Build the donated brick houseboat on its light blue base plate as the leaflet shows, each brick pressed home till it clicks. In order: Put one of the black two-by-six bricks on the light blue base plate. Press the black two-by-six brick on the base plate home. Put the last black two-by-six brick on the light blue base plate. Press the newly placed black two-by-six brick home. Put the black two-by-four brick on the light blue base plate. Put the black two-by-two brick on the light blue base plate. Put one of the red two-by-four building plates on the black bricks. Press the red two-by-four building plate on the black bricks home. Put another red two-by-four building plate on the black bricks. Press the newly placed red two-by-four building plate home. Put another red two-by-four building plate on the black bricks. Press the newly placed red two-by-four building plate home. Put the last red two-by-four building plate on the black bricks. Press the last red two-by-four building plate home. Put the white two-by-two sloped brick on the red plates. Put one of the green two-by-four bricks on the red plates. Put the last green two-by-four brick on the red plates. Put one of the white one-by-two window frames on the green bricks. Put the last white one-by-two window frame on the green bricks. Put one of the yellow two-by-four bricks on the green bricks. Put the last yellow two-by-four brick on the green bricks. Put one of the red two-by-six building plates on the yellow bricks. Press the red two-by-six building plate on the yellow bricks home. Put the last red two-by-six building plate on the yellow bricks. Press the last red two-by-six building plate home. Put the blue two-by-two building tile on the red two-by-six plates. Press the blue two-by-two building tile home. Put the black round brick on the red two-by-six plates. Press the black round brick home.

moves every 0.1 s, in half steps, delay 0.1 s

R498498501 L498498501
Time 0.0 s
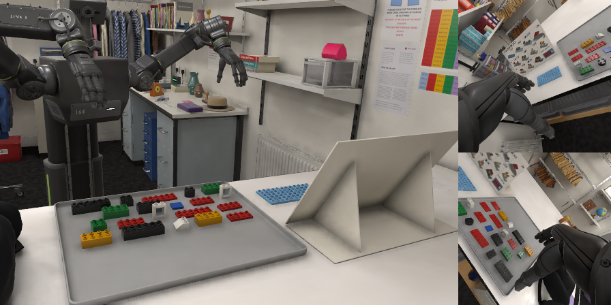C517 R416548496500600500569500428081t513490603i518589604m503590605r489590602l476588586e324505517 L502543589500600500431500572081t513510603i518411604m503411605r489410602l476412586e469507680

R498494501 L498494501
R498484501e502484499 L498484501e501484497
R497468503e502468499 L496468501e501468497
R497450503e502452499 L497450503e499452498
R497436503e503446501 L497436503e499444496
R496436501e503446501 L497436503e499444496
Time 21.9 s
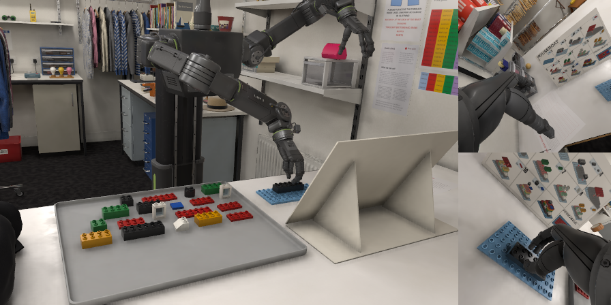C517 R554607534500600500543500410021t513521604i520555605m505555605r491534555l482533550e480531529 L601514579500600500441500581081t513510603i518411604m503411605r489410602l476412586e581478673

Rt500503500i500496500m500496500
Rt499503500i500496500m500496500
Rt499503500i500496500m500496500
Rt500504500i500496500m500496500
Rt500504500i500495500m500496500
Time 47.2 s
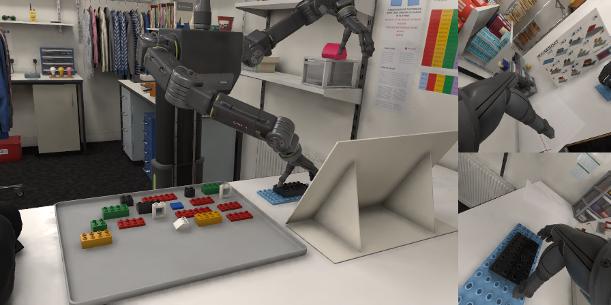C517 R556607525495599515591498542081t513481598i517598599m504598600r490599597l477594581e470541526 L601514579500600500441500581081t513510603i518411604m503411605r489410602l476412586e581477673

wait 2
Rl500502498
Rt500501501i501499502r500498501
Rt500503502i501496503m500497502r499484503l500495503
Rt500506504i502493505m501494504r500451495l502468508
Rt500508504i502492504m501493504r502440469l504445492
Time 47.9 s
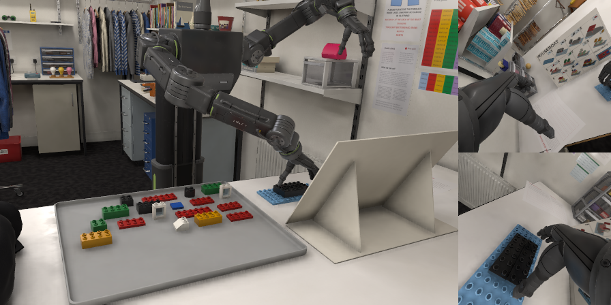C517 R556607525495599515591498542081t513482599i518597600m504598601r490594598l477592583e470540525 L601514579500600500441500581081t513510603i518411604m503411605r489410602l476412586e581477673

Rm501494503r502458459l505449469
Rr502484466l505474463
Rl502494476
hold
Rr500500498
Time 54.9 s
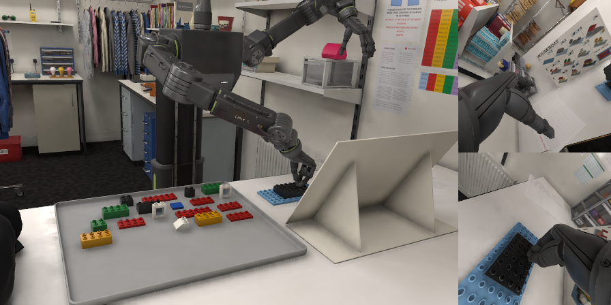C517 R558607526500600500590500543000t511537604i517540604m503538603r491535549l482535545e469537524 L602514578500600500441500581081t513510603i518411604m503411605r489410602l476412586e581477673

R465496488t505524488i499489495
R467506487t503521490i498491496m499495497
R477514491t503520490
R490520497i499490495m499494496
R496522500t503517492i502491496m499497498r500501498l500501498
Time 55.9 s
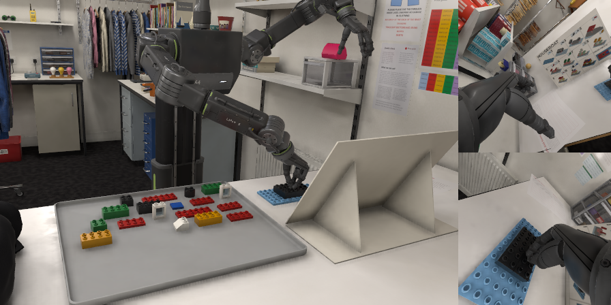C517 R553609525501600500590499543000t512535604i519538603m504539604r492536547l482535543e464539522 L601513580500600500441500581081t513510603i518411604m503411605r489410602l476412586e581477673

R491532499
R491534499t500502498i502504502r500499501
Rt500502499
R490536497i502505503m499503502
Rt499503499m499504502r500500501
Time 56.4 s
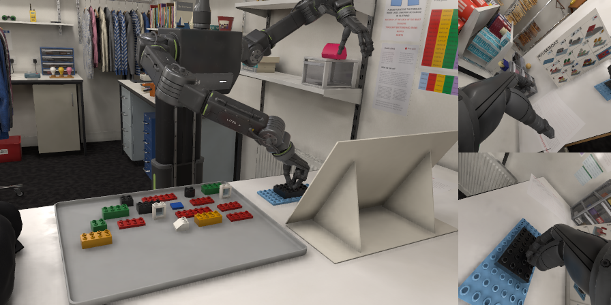C517 R553610525501600500590499543000t512533603i519537603m504538603r492535550l482534545e465540523 L601513580500600500441500581081t513510603i518411604m503411605r489410602l476412586e581477673

Ri503507503
Rt500503499
Rm500503502
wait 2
R494516500t500503499
R496500501i504509503e506488498
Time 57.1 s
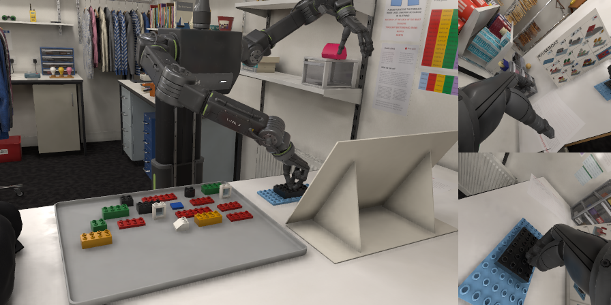C517 R553610525501600500590499543000t510532603i519535603m504539603r492535551l482534546e465540523 L601513580500600500441500581081t513510603i518411604m503411605r489410602l476412586e581477673

R498488501
R496478501t500502499
R487464501t499492501i504516504m500511503r500500501l500500501
R473452497t499472503i505530504m500528504r500499502l500500502
R446452488t500462501i500541500m501539500r500498503l500500503
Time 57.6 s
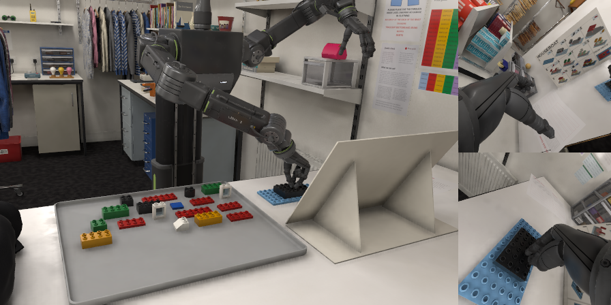C517 R553607524500600500590500543000t510532603i522543606m504544606r492535551l482534546e464536521 L602514578500600500441500581081t513510603i518411604m503411605r489410602l476412586e581477673

R420460475t501469499i499528499m501529499r500499503l500500501
R395474465500502500500t501484498i498515498m501516497l500500501e406478472
R381484458t501495499i498508498l500500501e393480477
R373492459i498504498r500500501e391488484
R371494459t501500500l500499502e388492491
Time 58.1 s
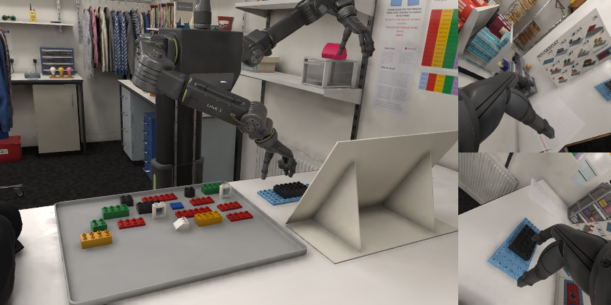C517 R537599519500600499591500543075t511495604i522581607m505583606r492533555l482534548e447530516 L601513579500600500441500581081t513510603i518411604m503411605r489410602l476412586e581477673

R371496459503500501500t501501500e389496500
R371496459503502501500e393498506
R372496457i500503499e396500514
R372496457i500502499m501499500e398496520
R372496457i500502498
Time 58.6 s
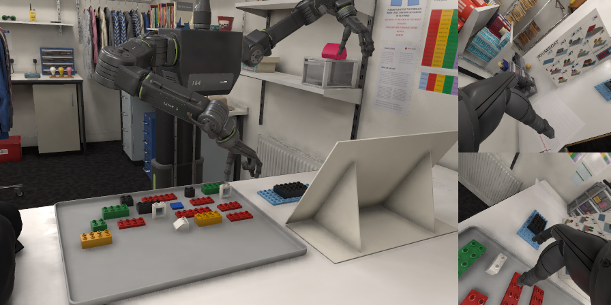C517 R511598510501600500591499542074t512495604i520580607m505583606r492533555l482533550e423528516 L601513579500600500441500581081t513510603i518411604m503411605r489410602l476412586e581477673

R371496459i500503498
R371496459501502502500i500504498
R371496459i500504498
R371496459i500504498
R373496459i500503498
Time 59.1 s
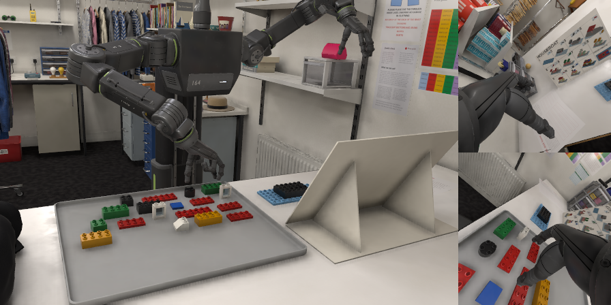C517 R484598501500600500591500541073t512496604i520579607m506583606r492533555l482533550e403528522 L601513579500600500441500581081t513510603i518411604m503411605r489410602l476412586e581477673

R379500458i500503498
R390504463500502500500i500503498
R405512470i500504498e469494520
R424518475i501504498e482498513
R449522485i501504498e496500501
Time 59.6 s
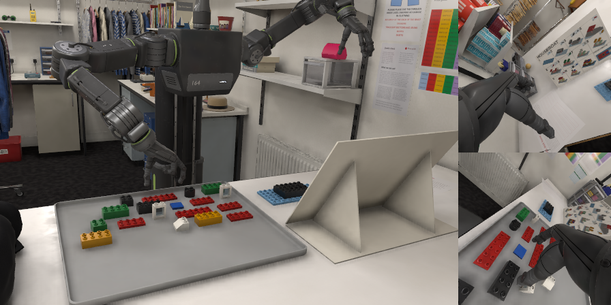C517 R459598492501600500592499540073t512496604i519579607m506583606r492533555l482533550e390527529 L601513579500600500441500581081t513510603i518411604m503411605r489410602l476412586e581477673

R469524492i501504498
R486516497i500504498
R496508500i500503498
R499502503i500503498
Ri500503498
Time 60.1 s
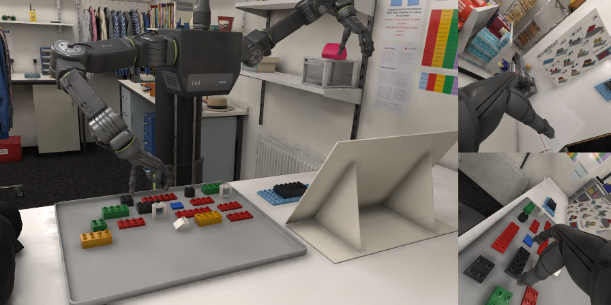C517 R452602489500600501592499540073t512496604i520579607m506583606r492533555l482533550e390527529 L601514579500600500441500581081t513510603i518411604m503411605r489410602l476412586e581477673

Ri500504498
Ri500504498
Ri501504498
Ri501503498
Ri501503498
Ri500503498
Ri500504498
R501500504i500504498
Ri500504498
Ri500504498
R501498504t501500500i500504498
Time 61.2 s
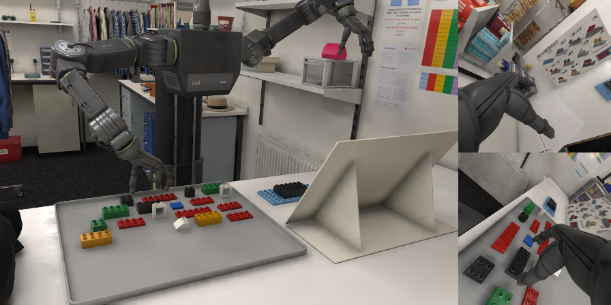C517 R453602490500600500592500540073t512496604i520579607m506583606r492533555l482533550e390527529 L601514579500600500441500581081t513510603i518411604m503411605r489410602l476412586e581477673

Ri501503498
Ri501503498
Ri500503498
R498504501i500504498
R496516501i500504498
R496528501i500504498
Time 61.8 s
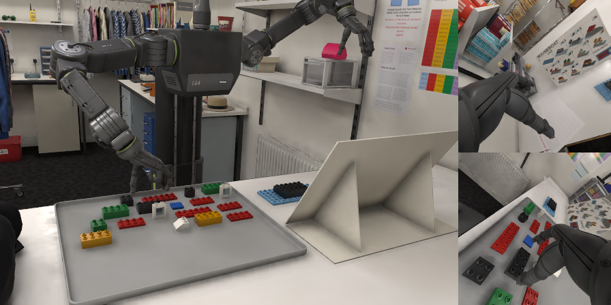C517 R453602490500600500592500540073t513496604i519579607m506583606r492533555l482533550e390527529 L601514579500600500441500581081t513510603i518411604m503411605r489410602l476412586e581477673

R496538501498500501500
R498542501
R498540501i501503498
R499532503i501503498
R499524503i501503498
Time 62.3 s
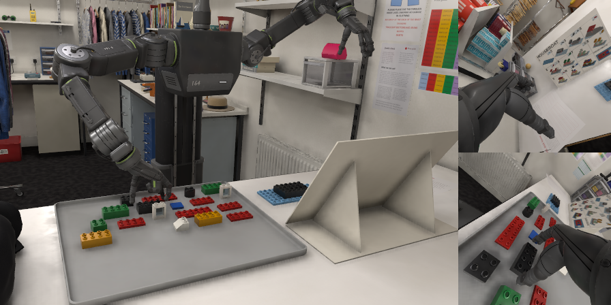C517 R452610490500600500592500540073t513496604i519579607m506583606r492533555l482533550e392530528 L601514579500600500441500581081t513510603i518411604m503411605r489410602l476412586e581477673

R501516504i500504498
Ri500504498
Ri500504498
hold
Rt500507500i500503498m500496499
Ri500503498
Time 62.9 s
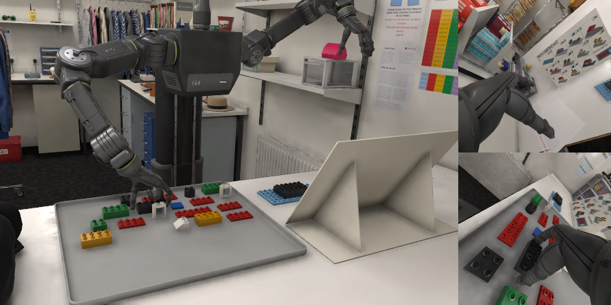C517 R452614490500600500592500540073t513496604i519579607m506583606r492533555l482533550e393531527 L601514579500600500441500581081t513510603i518411604m503411605r489410602l476412586e581477673

Rt500506500i500503498m500495500
Rt500506500i501504498m500494500
Rt500502500i501507498
Ri501508498m500499500
Rt500513500i500501500m500495500r500501499l500500499
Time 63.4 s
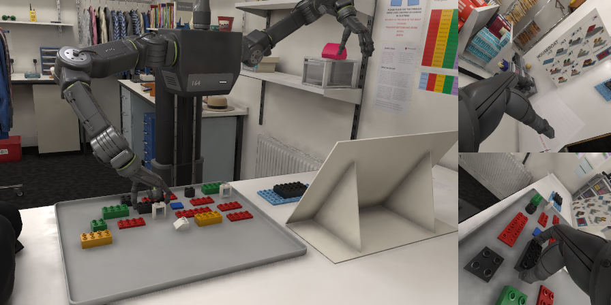C517 R452614490500600500592500540063t513503604i520580607m506576605r492533555l482533550e393531527 L601514579500600500441500581081t513510603i518411604m503411605r489410602l476412586e581477673

Rt501525498i499493501m500489499r500500498l500500498
R499498503t502533495i499486502m499484498r500500497l501500498
Rt501529495m499481497l501500498
Rt501530494i500490501m500479497r500500498l501500498
Ri500490501r500500498l500500498
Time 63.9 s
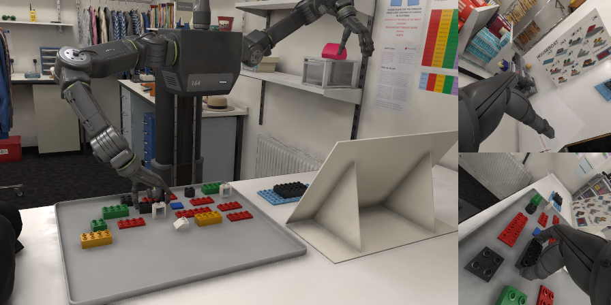C517 R452614490500600500592500540058t513508605i519579607m505578605r492534553l483533548e393531527 L601514579500600500441500581081t513510603i518411604m503411605r489410602l476412586e581477673

Rr499500498l500500498
hold
Rr500500498l500500498
hold
R499490503
R499476503t500530494r500501499l500501499
R499452503
R501426502
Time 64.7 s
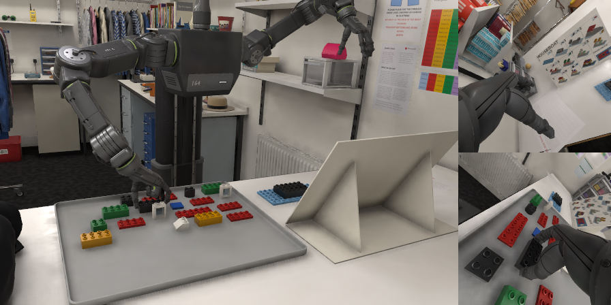C517 R452612490500600500592500540058t513508605i520579607m506578605r492534549l482533544e393531528 L601514579500600500441500581081t513510603i518411604m503411605r489410602l476412586e581477673

R521416509500510500500r499501499l500501499
R559424525500526500500
R597446540500540500500
R620470551502546499500e518488485
R630488553502548499500r500501499
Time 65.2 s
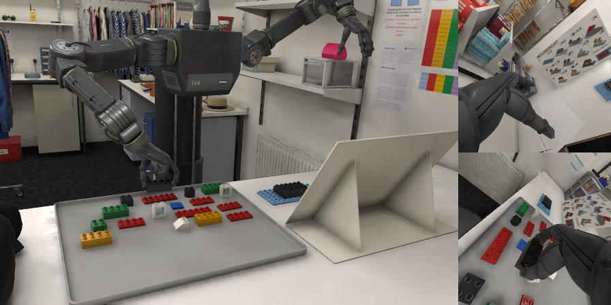C517 R460598493499600499596501529058t513508605i520579607m506578605r491535548l482535543e388526530 L601513579500600500441500581081t513510603i518411604m503411605r489410602l476412586e581477673

R632498555500548500500
R634500554499548498500
R633500556499548498500
R634502558499548496500
R634502558499548498500
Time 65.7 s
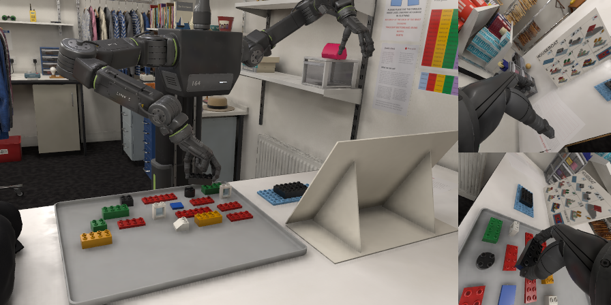C517 R487597503498600500600502494058t513508605i520579607m506578605r491536547l482535543e399525523 L601514579500600500441500581081t513510603i518411604m503411605r489410602l476412586e581477673

R635502556499550496500
R636500553497550497500
R636500553497550497500e637544478
R634502554497550499500e651538487
R633502556499550498500
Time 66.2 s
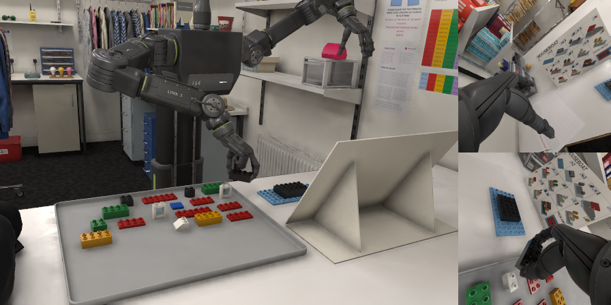C517 R516597515499600500591501459058t513508605i520579607m506578605r491536547l482535543e423531516 L601514579500600500441500581081t513510603i518411604m503411605r489410602l476412586e581477673

R633504556497550499500
R633502556497548499500
R633504556497548499500e667528545
R628504556497548499500e668506558
R623510554497546499500e658508572
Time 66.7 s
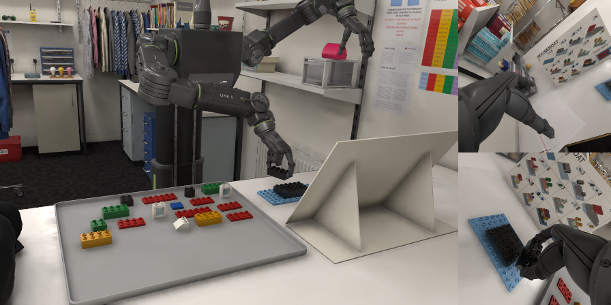C517 R544598526500600501571501430058t513508605i520579607m506578605r491536547l482535543e456539519 L601514579500600500441500581081t513510603i518411604m503411605r489410602l476412586e581477673

R608516547498542501500e636520581
R587526537498536501500e609530583
R559534527500528500500e578532571
R530538516499520498500t502530494e546524549
R509532507
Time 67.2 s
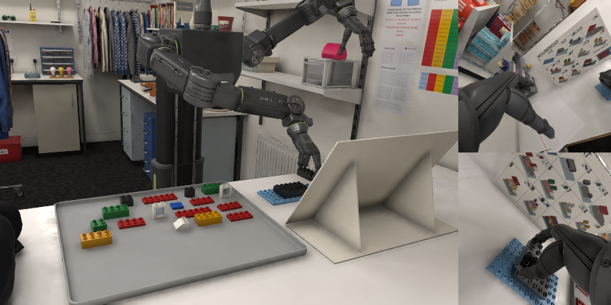C517 R566602535499600500548501412058t513508605i520579607m506578605r491536547l482535543e483542535 L602514579500600500441500581081t513510603i518411604m503411605r489410602l476412586e581477673

R499518503
hold
hold
hold
hold
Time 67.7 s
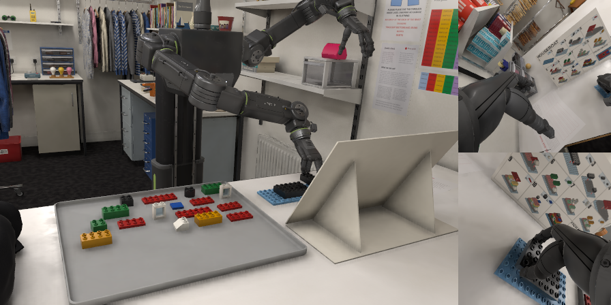C517 R568606536500600500543500410058t513508605i520579607m506578605r491536547l482535543e485544538 L601514579500600500441500581081t513510603i518411604m503411605r489410602l476412586e581477673

hold
hold
R495500498
hold
hold
hold
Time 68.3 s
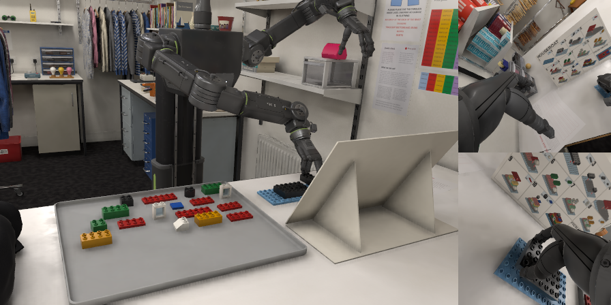C517 R568606536500600500544500410058t513508605i520579607m506578605r491536547l482535543e485544538 L601514579500600500441500581081t513510603i518411604m503411605r489410602l476412586e581477673

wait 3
R498508505
R499518509
R499526509
R500526504
R496518500
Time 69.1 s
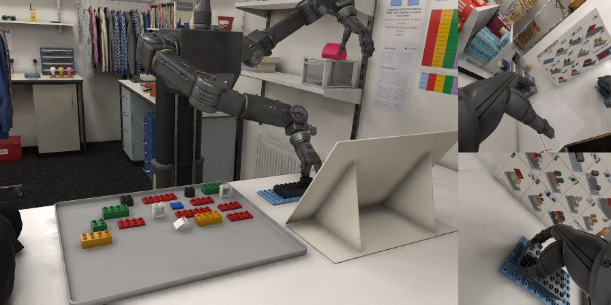C517 R568610537500600500544500410058t513508605i520579607m506578605r491536547l482535543e486546539 L601514579500600500441500581081t513510603i518411604m503411605r489410602l476412586e581477673

R493510498
hold
hold
R496502501
R496506501
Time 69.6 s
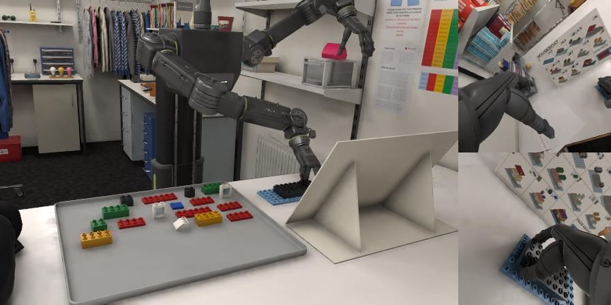C517 R568612536500600500544500410058t513508605i520579607m506578605r491536547l482535543e485547539 L601514579500600500441500581081t513510603i518411604m503411605r489410602l476412586e581477673

R496510501
R496510501
R496512500
R496512500
R496512500
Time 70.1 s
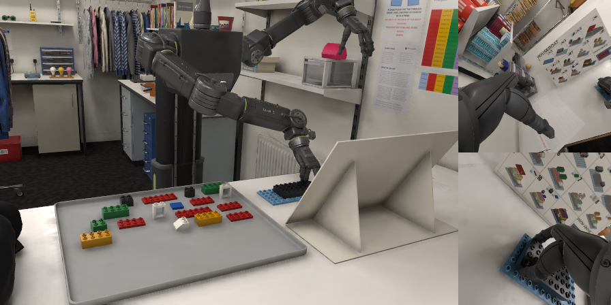C517 R568613537500600500544500410058t513508605i520579607m506578605r491536547l482535543e486548540 L601513579500600500441500581081t513510603i518411604m503411605r489410602l476412586e581477673

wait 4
R496512500t503537490i499486501m498475496
R496514501t503539489i499485501m498474495
R496518500
R496524500i499484501m500473495
R496526500t503540488m500476496
R496526500
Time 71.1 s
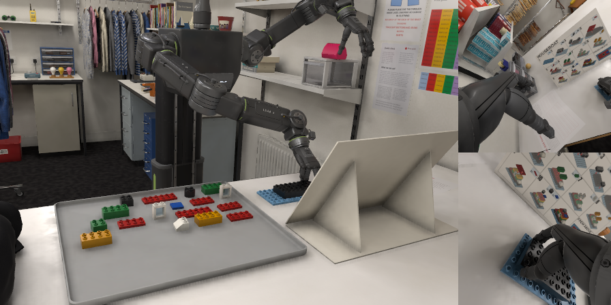C517 R568613537500600500544500410058t513508605i520579607m505578605r491536547l482535543e486548540 L601513579500600500441500581081t513510603i518411604m503411605r489410602l476412586e581477673

R496524500
hold
R496524500
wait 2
R496512500501500502500t503537490i499485501m500477496
R496502500t502528495i499489501m500483498
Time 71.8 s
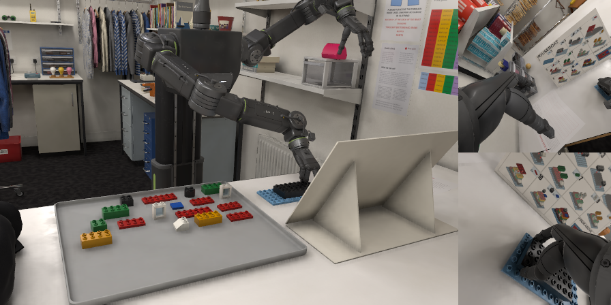C517 R568614537501600499544499410058t512508604i519579607m505578605r491536547l482535543e486549541 L601513580500600500441500581081t513510603i518411604m503411605r489410602l476412586e581477673

R496500500t500510499i500496500m500494500
Rt500499500i500501500m499500500
Ri500502500m500501500
Rt500499500i500502500m500502500
Rt500499500i500502500m500502500
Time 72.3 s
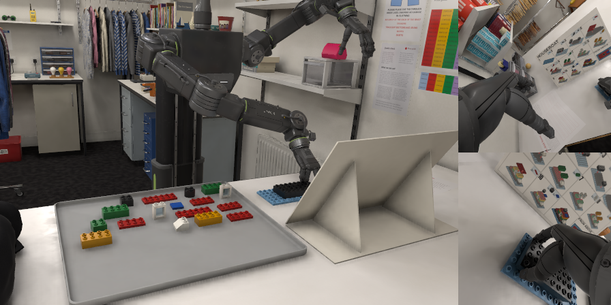C517 R568614536500600500544500410062t512505604i519580607m505579605r491536547l482535543e486549540 L602514579500600500441500581081t513510603i518411604m503411605r489410602l476412586e581477673

Rt500495499i500503499m500506500r500499501l500500501
Rt500491499i500506498m500506500r500498503l500500502
Rt500492500i500507498m500503500r500499505l500499503
R496498501t500496501i500508497m500499500l501498505
Rt500500501m500497500r500500502
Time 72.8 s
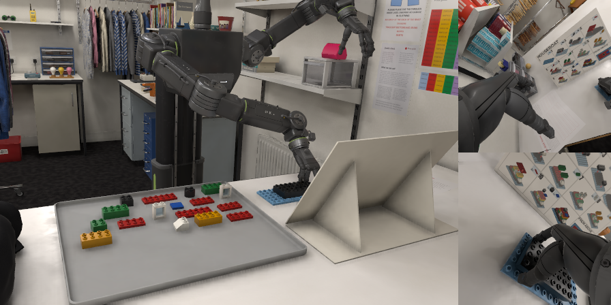C517 R568614537500600500544500410075t512497604i519585606m505585605r491534550l481535545e486549540 L601514579500600500441500581081t513510603i518411604m503411605r489410602l476412586e581477673

Ri500502499m500496500r500500502l500500502
Rl500500502
Ri501501499r500500502
Ri501501500r500500502
Ri501500500
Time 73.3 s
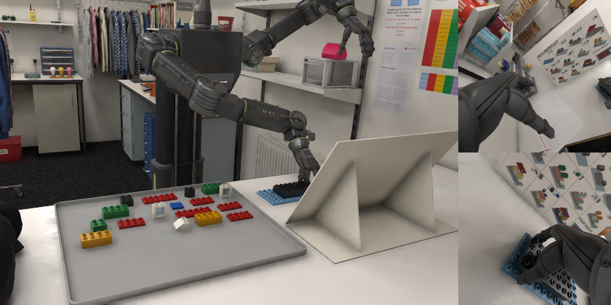C517 R568614537500600500544500410074t512497605i520585606m505581605r491534554l482533550e485549540 L601514579500600500441500581081t513510603i518411604m503411605r489410602l476412586e581477673

R496496500i500499500r500500501
R496484501i500497500
R496468500t500502500i500499500m500497501
R486444497t500508500i500495500m500491501e495464476
R472430494t500511500i500490500m500488500e487438460
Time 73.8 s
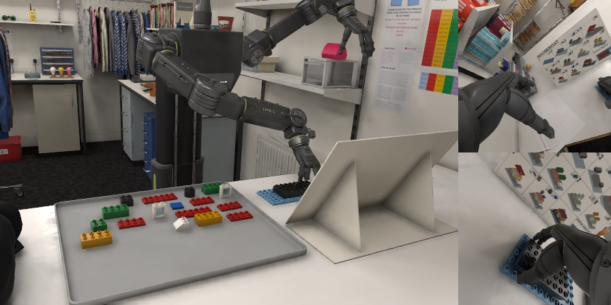C517 R567611537500600500544500410071t512498605i520583606m505579605r491534555l482533550e485548539 L601514579500600500441500581081t513510603i518411604m503411605r489410602l476412586e581477673

R436434484t500511500i500489500m500489500e464418439
R402450473500502500500t500504500i500490500m500495500e442404428
R375472464t500504500i500497500m500497500e425404428
R364486462t500503500i500496500e421404438
R359496462t500501500i500500499m500498500e416416448 Le503502497
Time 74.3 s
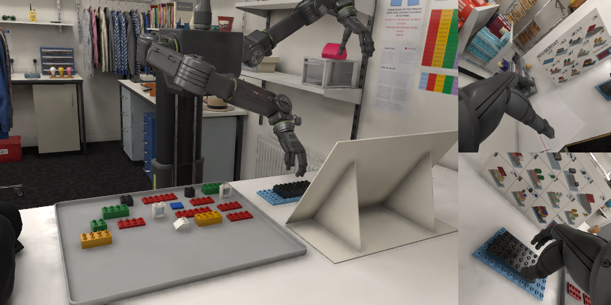C517 R552600532501600499543498410046t512510605i520570606m505567606r491534555l482533550e476532527 L601514579500600500441500581081t513510603i518411604m503411605r489410602l476412586e581477673

R359498462t501510499i500494499m500494499r500500499l501500499e408440454
R359500462501502504500t500500499i500499500m500500499r500500501l501500500e393464460
R361498461t500499500i500499500m500502500r500500501e379480465
R360500464t500497500e379482474
R360502464e362494480
